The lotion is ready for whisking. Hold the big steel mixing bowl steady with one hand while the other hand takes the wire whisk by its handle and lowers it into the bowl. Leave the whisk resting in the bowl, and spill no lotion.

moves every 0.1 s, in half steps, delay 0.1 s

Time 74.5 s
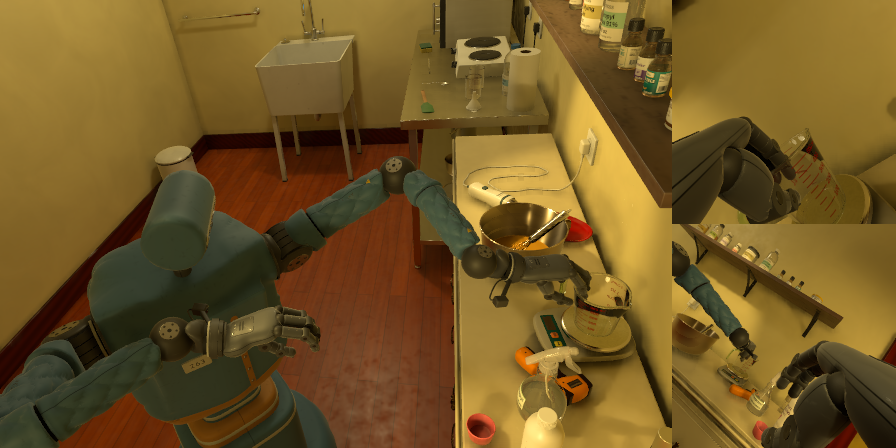C536 R463668395562578512578437507045t517516623i526577624m506578624r485578621e354650337 L602695435559581496419559505009t517468623i524444625m506440624r487460566e517650506

Lt500496500i500499500m500504500
L496496500t500496500i500499500m500505500
Lt499496500m500499500
Lt500496499i500502500m500502499
L496492502t501487495i499507498m500507496r500499498
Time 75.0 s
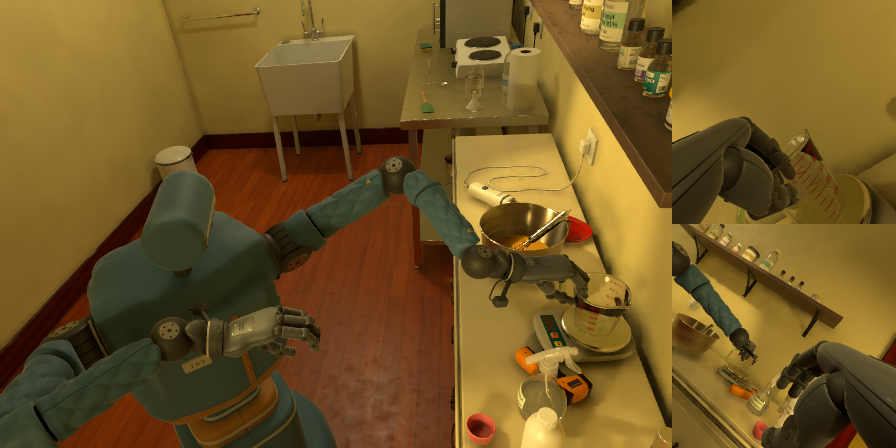C536 R463668395562578512578437507045t517516623i526577624m506578624r485578621e354650337 L602695435558581496419559505005t517464624i524442624m506442625r487460566e517650506

L498484502t503479491i499511496m500512494r500500497
L496476502t502483493i499509496m500510495
L494466501t503482493r500500497
L490462501t503479491i499509496m500510495r500500497e493482495
L486464501t503477490i499510496m500511494
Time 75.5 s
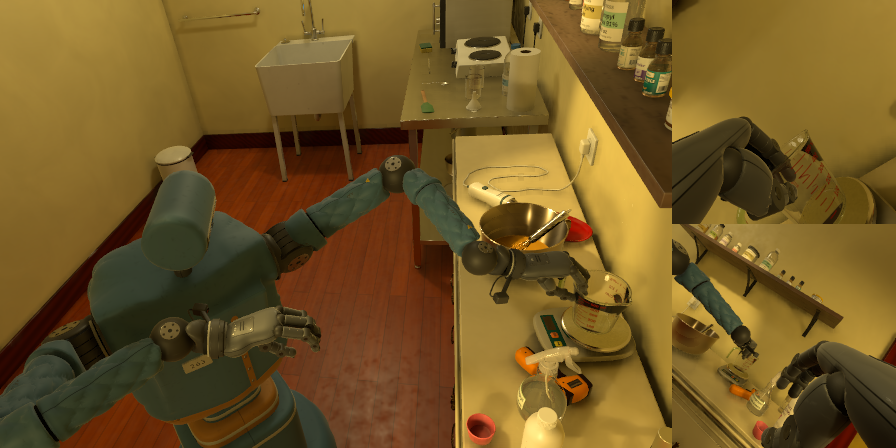C536 R463668395562578512578437507045t517516623i526577624m506578624r485578621e354650337 L602692435558581496419558505001t517462623i524445624m506445624r487460563e517649506

L488474501r500500497
hold
Lr500499497
hold
hold
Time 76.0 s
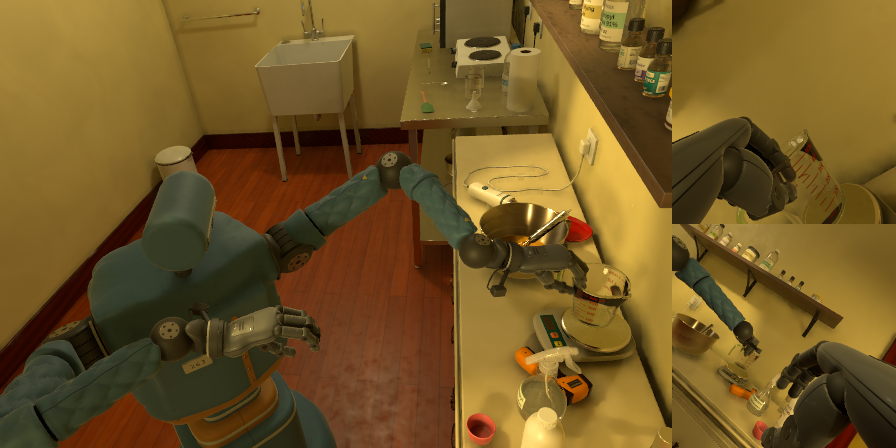C536 R463668395562578512578437507045t517516623i526577624m506578624r485578621e354650337 L601688435558581496419558505000t517462623i524445624m506445624r487459558e516647507

L496492502500500496500t504478490r500499499
L484492501
L464492501
L440492499
L422492499
